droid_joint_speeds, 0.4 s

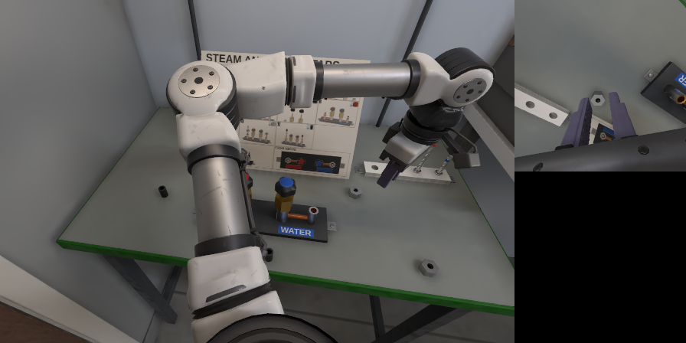R joints -28 109 82 109 72 95 51, 648 -208 124, 4 6 -100, -74 67 1, 24. Torso joints 572. Base. Head 8 46. Camera 250 12 515, 69 10 -72, 15 -99 0

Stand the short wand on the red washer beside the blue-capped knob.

[0.68, 0.04, 0.23, -0.76, 0.12, 0.10, 0.21, 0.78, 0.000, 0.000, 0.000, 0.000, 0.00, 0.00]
